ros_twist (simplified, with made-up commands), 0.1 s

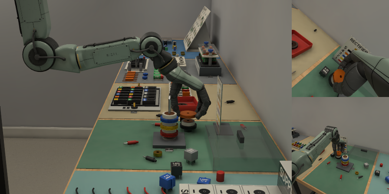R 573 -16 65, 0 0 -100, 100 -1 0, 46, tips 20 24 148, 27 89 150, 5 90 150, -16 84 146. Camera 320 -1326 515, 8 95 -29, 100 -9 0

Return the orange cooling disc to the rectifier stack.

twist: {linear: {x: -0.010, y: -0.009, z: 0.213}, angular: {x: 0.00, y: 0.00, z: 0.00}}
gripper: {position: 0.031}
thumb: {thumb_x: 0.000, thumb_y: 0.000, thumb_z: 0.000}
index: {index_x: 0.000, index_y: 0.000, index_z: 0.000}
middle: {middle_x: 0.000, middle_y: 0.000, middle_z: 0.000}
ring: {ring_x: 0.000, ring_y: 0.000, ring_z: 0.000}
